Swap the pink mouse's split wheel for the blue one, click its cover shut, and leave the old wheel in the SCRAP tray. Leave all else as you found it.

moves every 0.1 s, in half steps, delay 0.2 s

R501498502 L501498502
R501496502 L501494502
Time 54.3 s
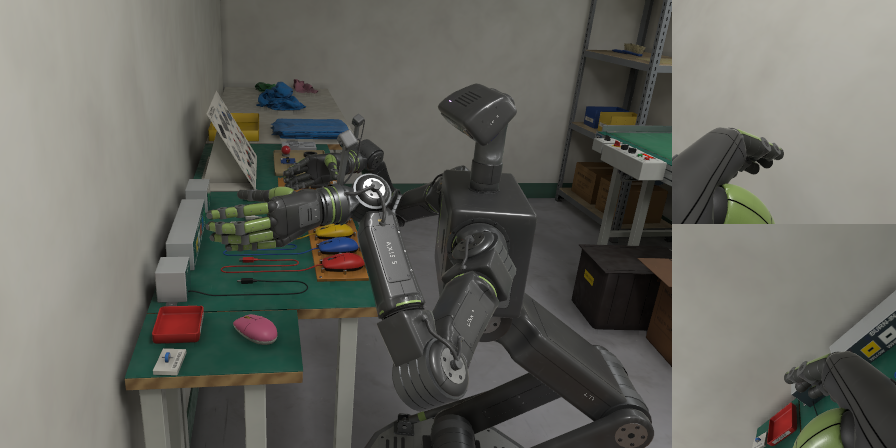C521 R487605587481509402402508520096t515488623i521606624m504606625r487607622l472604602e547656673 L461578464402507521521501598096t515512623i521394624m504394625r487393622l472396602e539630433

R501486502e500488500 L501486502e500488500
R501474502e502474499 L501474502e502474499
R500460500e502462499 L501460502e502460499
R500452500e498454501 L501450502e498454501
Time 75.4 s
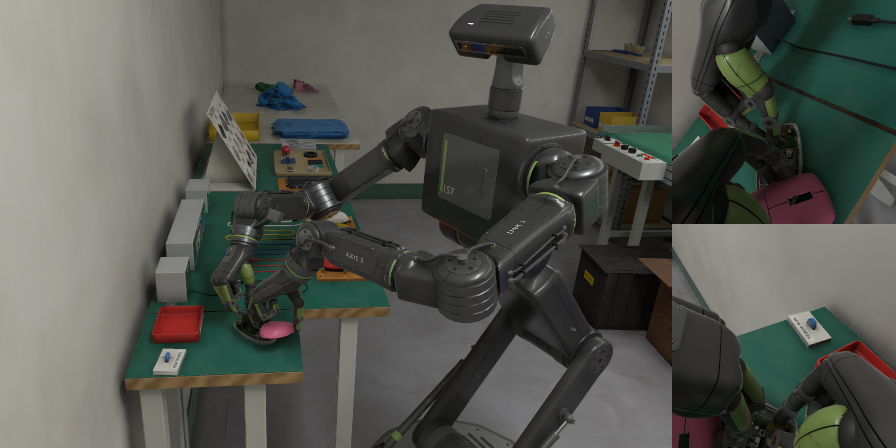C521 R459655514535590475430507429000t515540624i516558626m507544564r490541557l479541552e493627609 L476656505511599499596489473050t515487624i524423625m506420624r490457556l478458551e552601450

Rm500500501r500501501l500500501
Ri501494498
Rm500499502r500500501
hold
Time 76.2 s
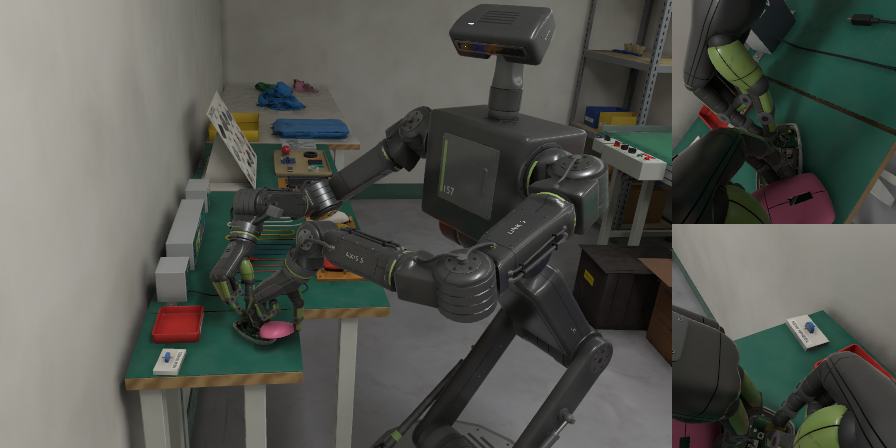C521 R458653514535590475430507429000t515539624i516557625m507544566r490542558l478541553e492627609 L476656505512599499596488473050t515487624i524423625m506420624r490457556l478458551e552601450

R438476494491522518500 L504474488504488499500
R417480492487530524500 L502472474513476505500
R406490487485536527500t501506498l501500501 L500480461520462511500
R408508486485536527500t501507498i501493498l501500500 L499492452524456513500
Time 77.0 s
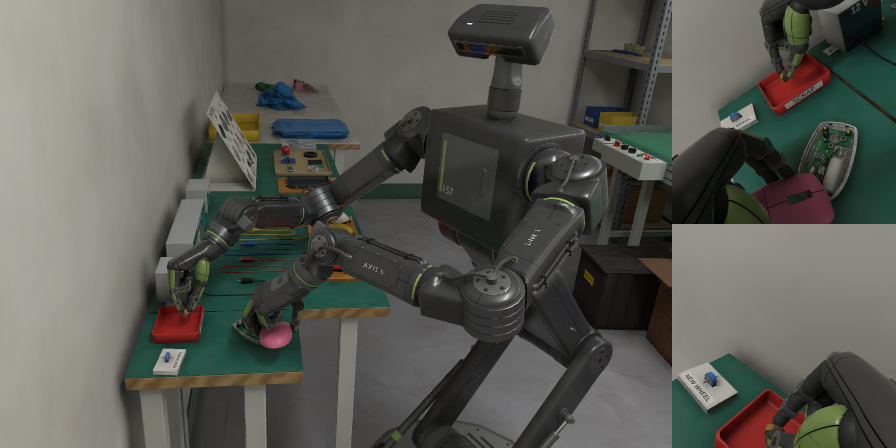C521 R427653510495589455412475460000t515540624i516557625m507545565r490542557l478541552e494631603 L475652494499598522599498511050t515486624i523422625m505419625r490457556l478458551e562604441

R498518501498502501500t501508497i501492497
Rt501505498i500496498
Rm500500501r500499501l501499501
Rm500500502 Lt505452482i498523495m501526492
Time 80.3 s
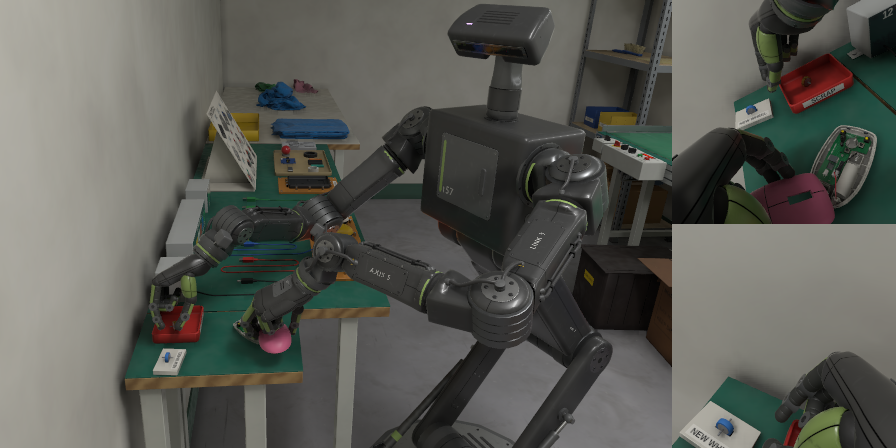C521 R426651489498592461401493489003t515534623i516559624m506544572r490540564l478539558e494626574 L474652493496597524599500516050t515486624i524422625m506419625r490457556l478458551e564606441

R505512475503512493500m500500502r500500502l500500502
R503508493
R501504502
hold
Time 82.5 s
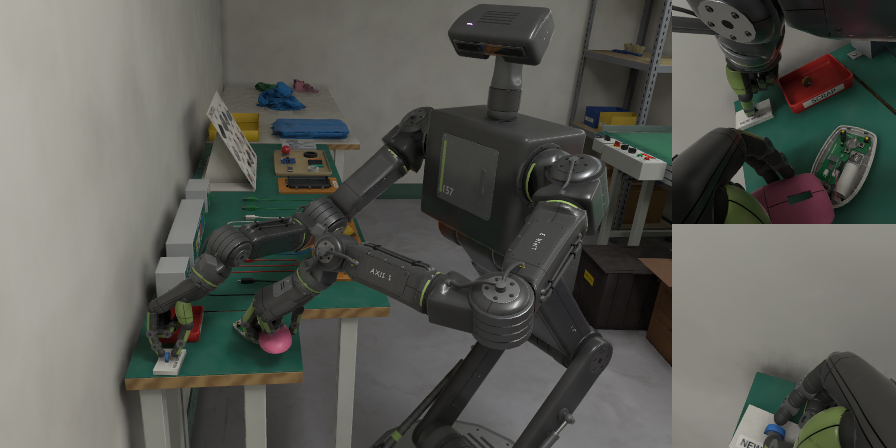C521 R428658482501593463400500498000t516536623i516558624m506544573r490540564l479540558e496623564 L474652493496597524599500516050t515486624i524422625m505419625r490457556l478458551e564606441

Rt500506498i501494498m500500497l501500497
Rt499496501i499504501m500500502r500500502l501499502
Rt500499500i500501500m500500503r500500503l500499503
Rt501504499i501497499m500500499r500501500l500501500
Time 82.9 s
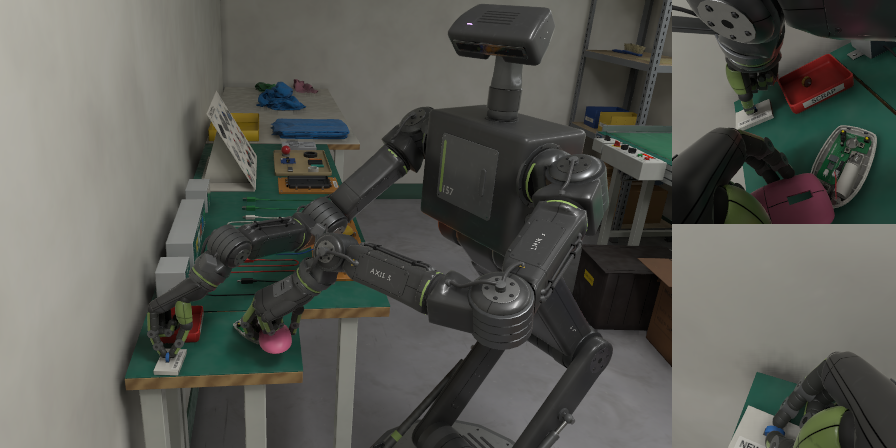C521 R428657482501593463400500498000t515537623i516556624m506544571r490540563l479539557e496623564 L474652493496597524599500516050t515486624i524422625m505419625r490457556l478458551e564606441

Rt501507498i501493498r500500497l501500497
Rm500500497r500500497l501501497
Rm500500497r500500497l501500498
Rm500500497r500500497l500500498
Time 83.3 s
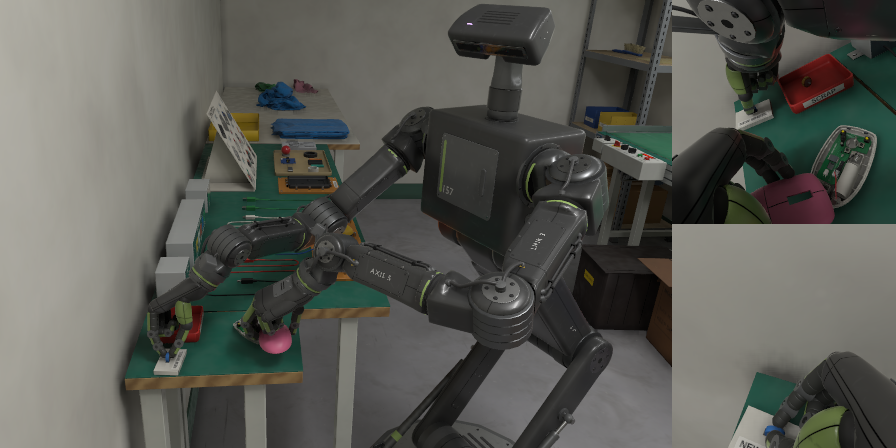C521 R428657482501593463400500498000t516538623i516555624m506544570r490540562l479539556e496623564 L474652493496597524599500516050t515486624i524422625m505419625r490457556l478458551e564606441

Rt500505499m500500497l500500498
Rm500500497r500501497l500500498
R501494502m500500497r500501497l500501498
R501492502t501506498i501495498m500500497l500501498
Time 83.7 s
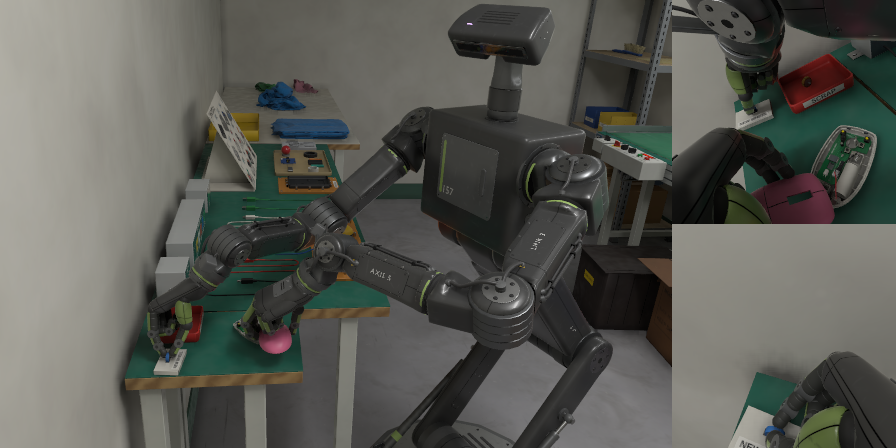C521 R428657482501593463400500498000t515538623i516555624m507544567r490540560l479540554e496623564 L474652493496597524599500516050t515486624i524422625m505419625r490457556l478458551e564606441

R501486502m500500497r500501498
R501482502m500501498l500501499
R501484502r500501499l500501499
Rr499501499
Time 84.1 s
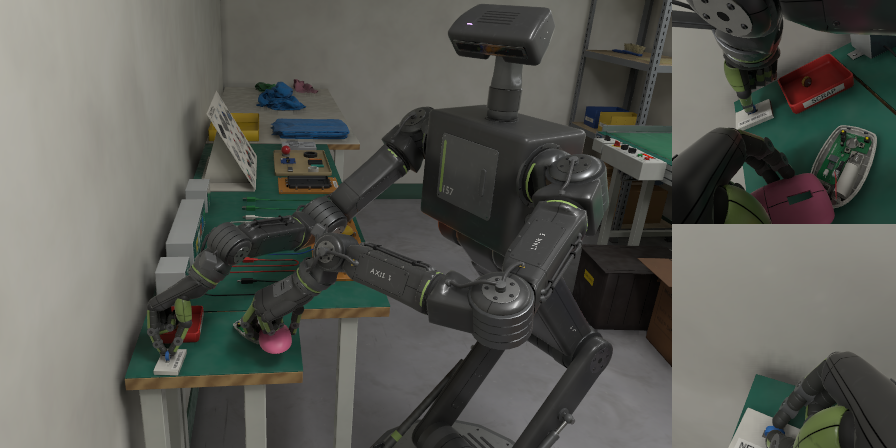C521 R428656482501593463400500498000t515538623i517555624m507544564r490541557l478541552e495623564 L474652493496597524599500516050t515486624i524422625m505419625r490457556l478458551e564606441

Rr499502499
hold
R504498502500498500500
R506494505
R511488512500494500500
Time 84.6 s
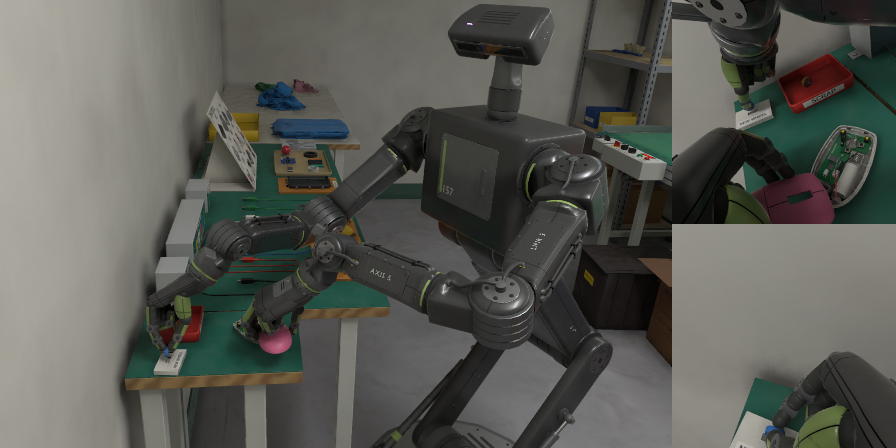C521 R428655482501593463400500498000t515539623i517555624m507545563r490543556l478542551e495623564 L474652493496597524599500516050t515486624i524422625m505419625r490457556l478458551e564606441

R524482527500486500500
R538480544498476501500e494528565
R554482560497468499500e490528592
R565484569498462497500e495526601
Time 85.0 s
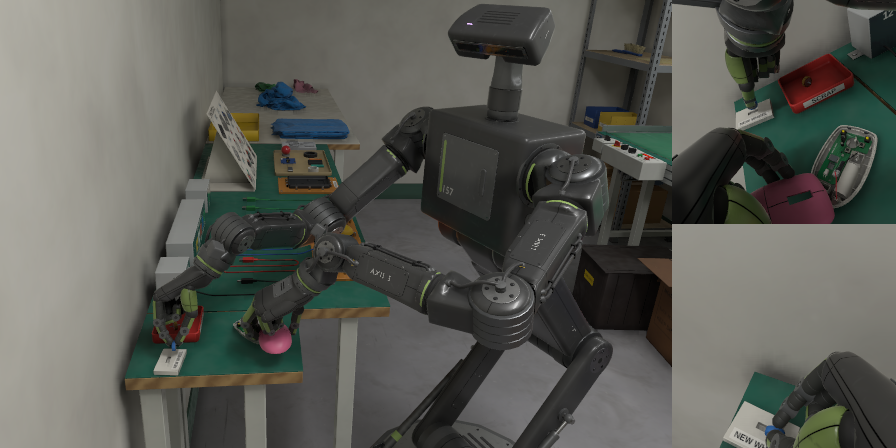C521 R433652487504593463401500488000t515539623i517555624m507545563r490543556l478542551e495627572 L474652493496597524599500516050t515486624i524422625m505419625r490457556l478458551e564606441

R567486573498458497500e501522599
R565490569496454498500e503516595
R562494564496452498500
R558502559498450497500
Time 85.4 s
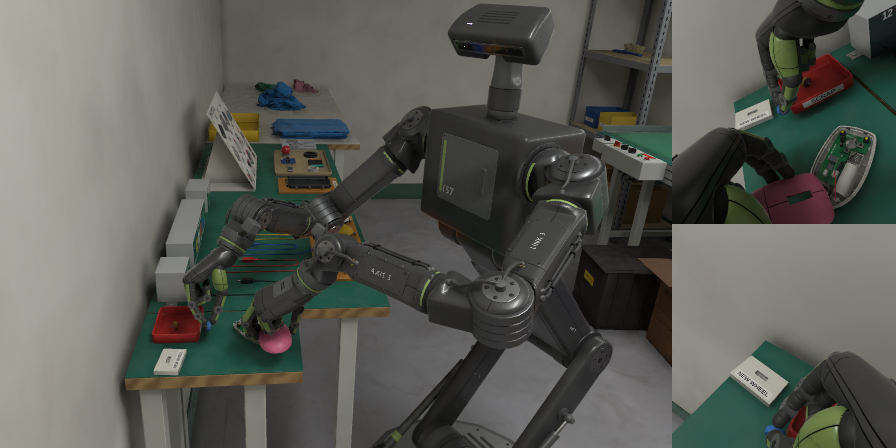C521 R447649501516592464409500460000t515539623i517555624m507545563r490543556l478542551e495632593 L474652493496597524599500516050t515486624i524422625m505419625r490457556l478458551e564606441

R548510552499454498500
R537514540497460499500
R524514525499474498500 Lm500527490
R514510513499488498500
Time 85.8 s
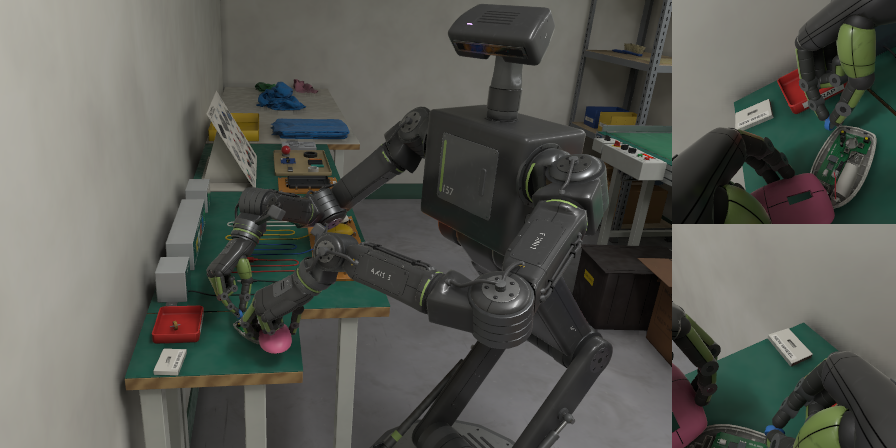C521 R457651512528591470427500432000t515539623i517555624m507545563r490543556l478542551e496632608 L474652493496597524599500516050t515486624i524422625m505419625r490457556l478458551e564606441

R505506504499496498500
hold
hold
hold
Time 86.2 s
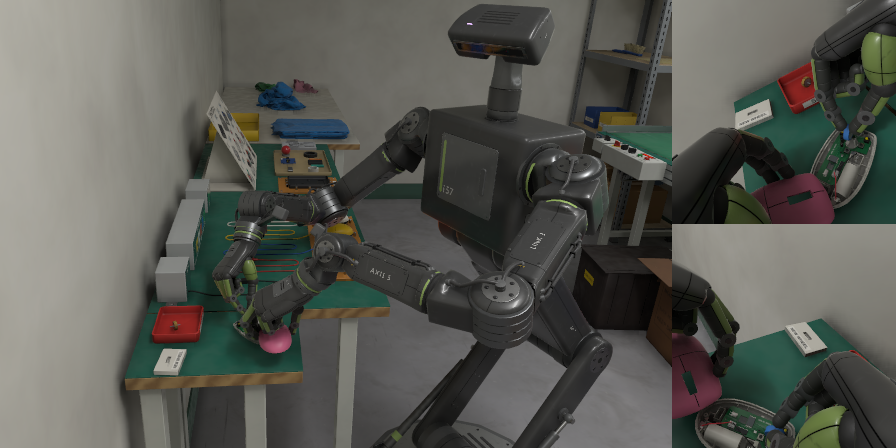C521 R459653514531591471430500428000t515539623i517555624m507545563r490543556l478542551e497632610 L474652493496597524599500516050t515486624i524422625m505419625r490457556l478458551e564606441

hold
hold
R503498498
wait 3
R502496503503508498500
R501498504505516497500
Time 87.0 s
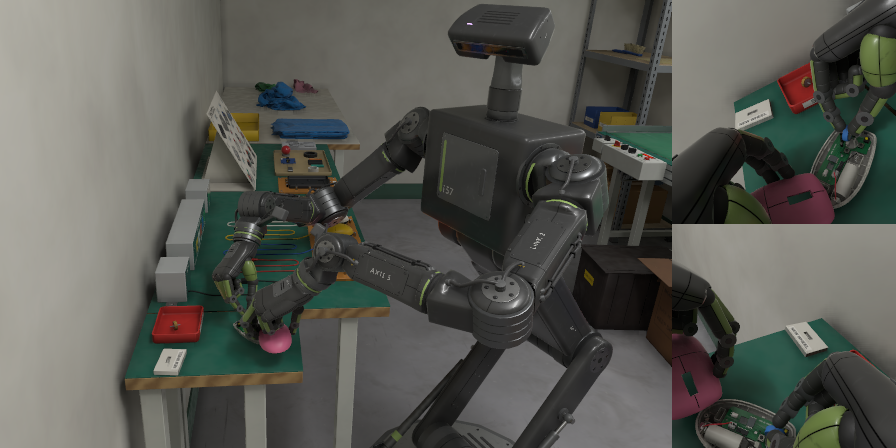C521 R459653514531591471430500428000t515539623i517555624m507545563r490543556l478542551e497632609 L474652493496597524599500516050t515486624i524422625m505419625r490457556l478458551e564606441

R502502503503514498500
R503508501
R503508501
R502508499
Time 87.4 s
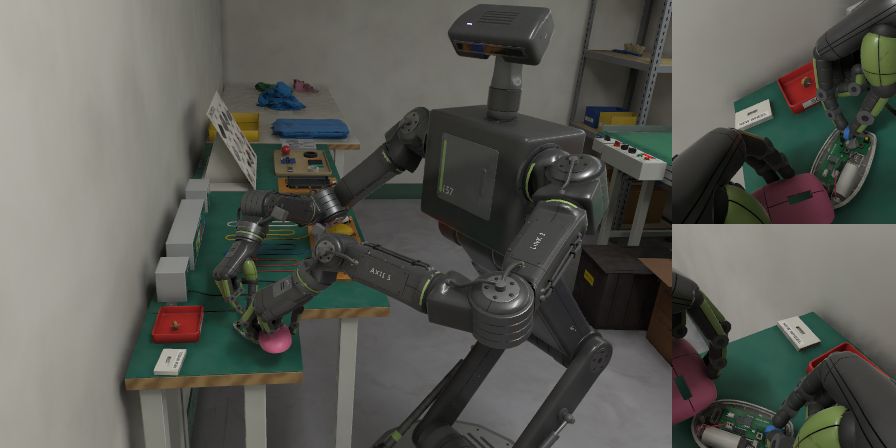C521 R459654514530591470425503434000t515539623i517555624m507545563r490543556l478542551e497633609 L474652493496597524599500516050t515486624i524422625m505419625r490457556l478458551e564606441

R502506499
R503504501
R503504501
hold
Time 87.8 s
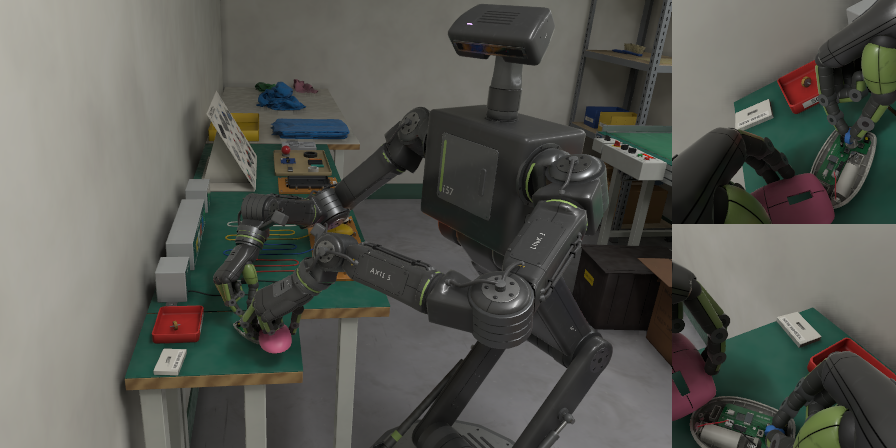C521 R459656514530591470425503434000t515539623i517555624m507545563r490543556l478542551e498633609 L474652493496597524599500516050t515486624i524422625m505419625r490457556l478458551e564606441

R503500501 Lt504451483
hold
hold
R502494499t500504499i500496499
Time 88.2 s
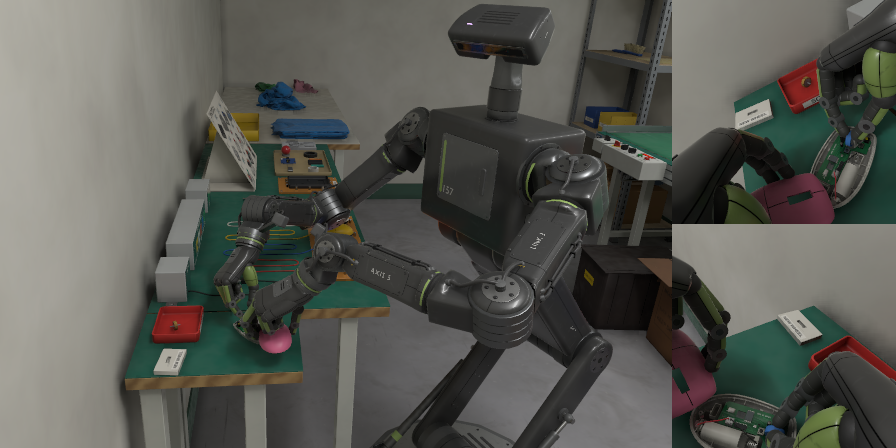C521 R459657514530591470425503434000t515539623i517555624m507545563r490543556l478542551e498633610 L474652493496597524599500516050t515486624i524422625m505419625r490457556l478458551e564606441

Rt500501500i500499500
Rt500499500i500501500
Rt500497500i500503500
Rt500496500i500504500
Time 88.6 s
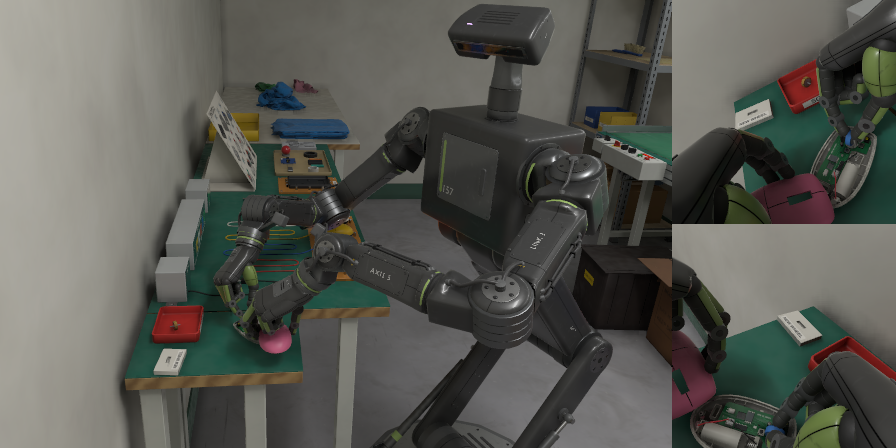C521 R459656514530591470425503434000t515538623i516556624m507545563r490543556l478542551e498633609 L474652493496597524599500516050t514486624i524423625m505419625r490457556l478458551e564606441

hold
Rt500495501i499504501m500501503r500499502l500500502
Rt500495501i499504501m500498507r500498506l500499504
Ri499504501m500499504r500498504
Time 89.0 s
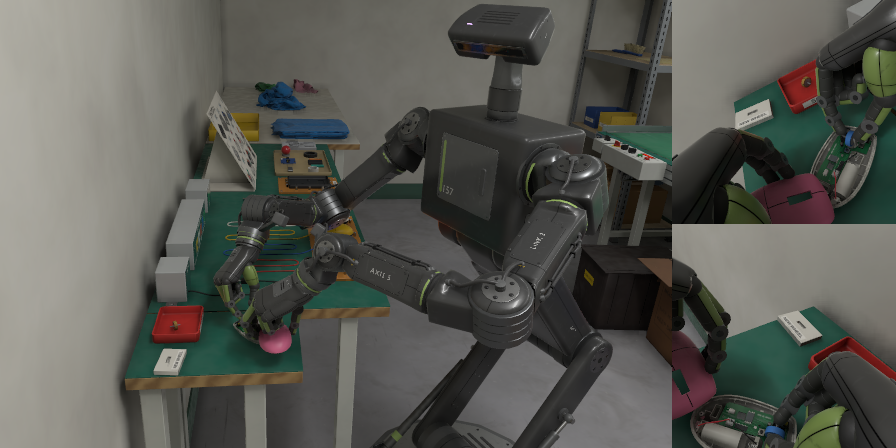C521 R459656514530591470425503434003t515534623i516559624m507545563r490543556l478542551e498633609 L474652493496597524599500516050t514486624i524423625m505419625r490457556l478458551e564606441

Rt500497500m500499506r500498506l501498505
Rt500498500m499500505r500499505
R503496501i500501500m499500505r500499505
R501494502r500500502l500500502
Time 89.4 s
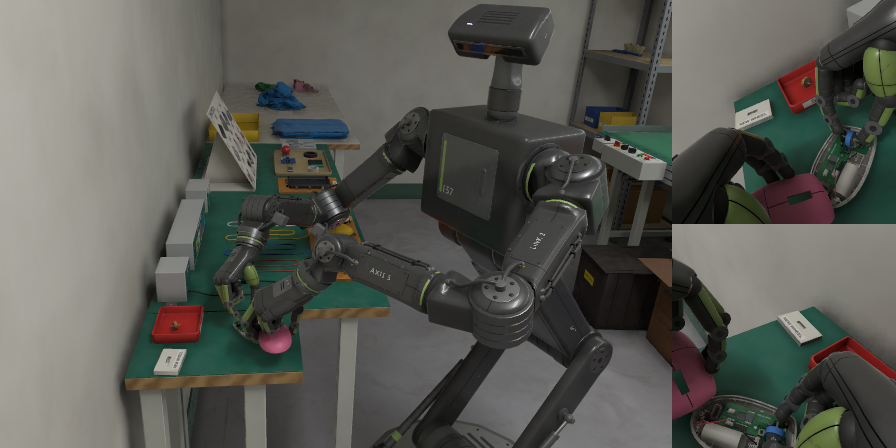C521 R459656514530591470425503434009t515530624i515564625m507544569r490541561l478540555e498633609 L474652493496597524599500516050t514486624i524423625m505419625r490457556l478458551e564606441

R501492502r500500501
Rm500500501l501500501
hold
R502496499
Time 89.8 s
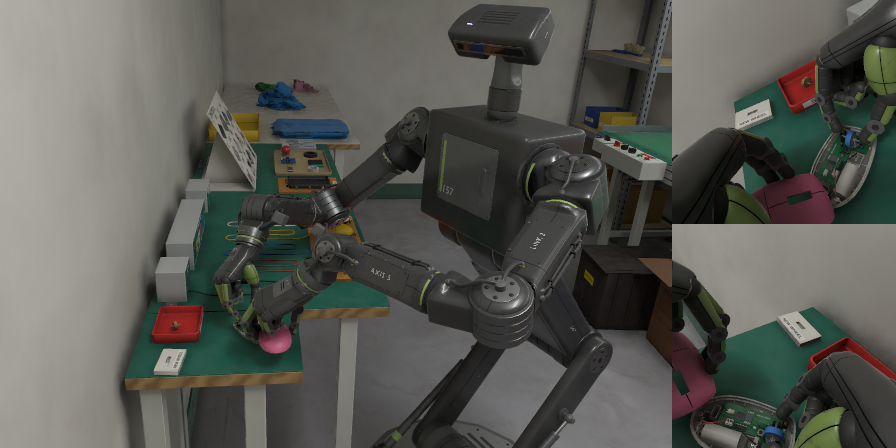C521 R459656514530591470425503434011t515529624i516565625m506544573r490540566l478539559e498633610 L474652493496597524599500516050t514486624i524423625m505419625r490457556l478458551e564606441

hold
hold
R503498501
hold
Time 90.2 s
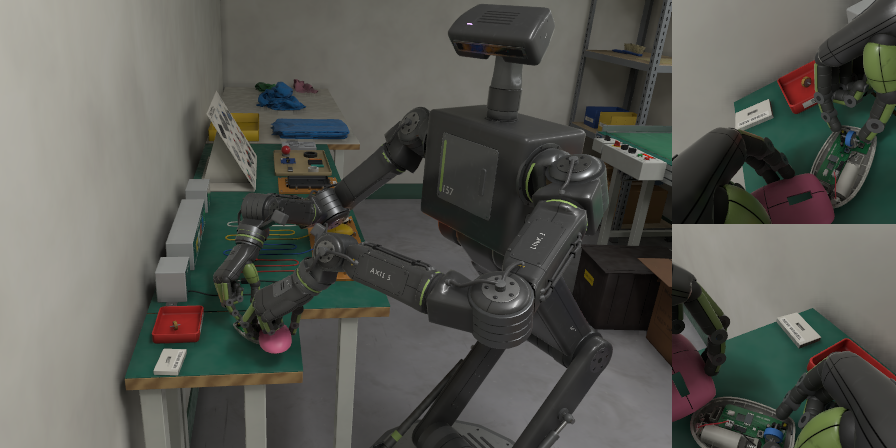C521 R459655514530591470425503434011t515528624i516565625m506543574r490540566l479539559e498633609 L474652493496597524599500516050t514486624i524423625m505419625r490457556l478458551e564606441

R505492504500498500500
R509488506498496501500
R516488513498492504500
R523494518496488505500
